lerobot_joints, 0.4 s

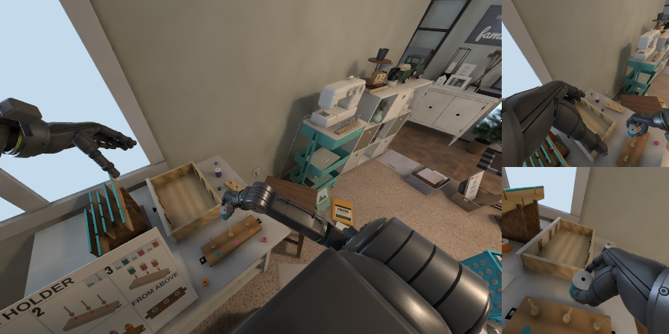R joints 0 34 -18 127 23 -70 53, 448 -158 172, 7 41 -91, 99 -16 0, 17, tips 13 18 104, 13 60 105, 5 37 53, -9 35 48, -18 34 44. L joints 78 35 -50 107 81 -79 54, 499 22 482, -20 -46 -87, -92 40 0, 81, tips 13 10 103, 18 -89 104, 3 -90 105, -11 -90 102, -24 -88 86. Torso joints 802. Base. Head -34 44. Camera 121 -47 716, 59 -41 -69, -56 -83 0
{"right_j1.pos": 0.5, "right_j2.pos": 34.1, "right_j3.pos": -18.0, "right_j4.pos": 127.3, "right_j5.pos": 23.0, "right_j6.pos": -69.7, "right_j7.pos": 53.3, "right_grip.pos": 22, "right_thumb_x.pos": 12.9, "right_thumb_y.pos": 18.4, "right_thumb_z.pos": 104.3, "right_index_x.pos": 12.6, "right_index_y.pos": 59.7, "right_index_z.pos": 105.4, "right_middle_x.pos": 5.2, "right_middle_y.pos": 37.2, "right_middle_z.pos": 53.0, "right_ring_x.pos": -8.6, "right_ring_y.pos": 34.5, "right_ring_z.pos": 48.0, "right_little_x.pos": -17.8, "right_little_y.pos": 33.7, "right_little_z.pos": 43.6, "left_j1.pos": 78.4, "left_j2.pos": 34.6, "left_j3.pos": -50.3, "left_j4.pos": 106.8, "left_j5.pos": 81.4, "left_j6.pos": -78.6, "left_j7.pos": 53.5, "left_grip.pos": 100, "left_thumb_x.pos": 12.6, "left_thumb_y.pos": 10.3, "left_thumb_z.pos": 103.3, "left_index_x.pos": 17.7, "left_index_y.pos": -89.0, "left_index_z.pos": 104.3, "left_middle_x.pos": 3.3, "left_middle_y.pos": -89.5, "left_middle_z.pos": 105.2, "left_ring_x.pos": -10.5, "left_ring_y.pos": -90.1, "left_ring_z.pos": 102.1, "left_little_x.pos": -23.6, "left_little_y.pos": -87.9, "left_little_z.pos": 85.7, "t1.pos": 801.5, "forward.pos": 0.0, "left.pos": 0.0, "turn_left.pos": 0.0, "pan.pos": -34.4, "tilt.pos": 43.9}

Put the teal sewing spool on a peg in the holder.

{"right_j1.pos": 4.6, "right_j2.pos": 30.0, "right_j3.pos": -27.7, "right_j4.pos": 129.6, "right_j5.pos": 23.1, "right_j6.pos": -72.6, "right_j7.pos": 48.7, "right_grip.pos": 3, "right_thumb_x.pos": 13.7, "right_thumb_y.pos": 30.1, "right_thumb_z.pos": 101.6, "right_index_x.pos": 14.2, "right_index_y.pos": 46.8, "right_index_z.pos": 102.5, "right_middle_x.pos": 5.2, "right_middle_y.pos": 36.7, "right_middle_z.pos": 53.6, "right_ring_x.pos": -8.3, "right_ring_y.pos": 34.2, "right_ring_z.pos": 48.2, "right_little_x.pos": -17.4, "right_little_y.pos": 33.8, "right_little_z.pos": 43.7, "left_j1.pos": 78.4, "left_j2.pos": 34.6, "left_j3.pos": -50.4, "left_j4.pos": 106.9, "left_j5.pos": 81.3, "left_j6.pos": -78.7, "left_j7.pos": 53.6, "left_grip.pos": 100, "left_thumb_x.pos": 12.6, "left_thumb_y.pos": 10.3, "left_thumb_z.pos": 103.3, "left_index_x.pos": 17.8, "left_index_y.pos": -89.0, "left_index_z.pos": 104.3, "left_middle_x.pos": 3.3, "left_middle_y.pos": -89.5, "left_middle_z.pos": 105.3, "left_ring_x.pos": -10.6, "left_ring_y.pos": -90.1, "left_ring_z.pos": 102.1, "left_little_x.pos": -23.6, "left_little_y.pos": -87.9, "left_little_z.pos": 85.8, "t1.pos": 801.5, "forward.pos": 0.0, "left.pos": 0.0, "turn_left.pos": 0.0, "pan.pos": -34.4, "tilt.pos": 43.9}
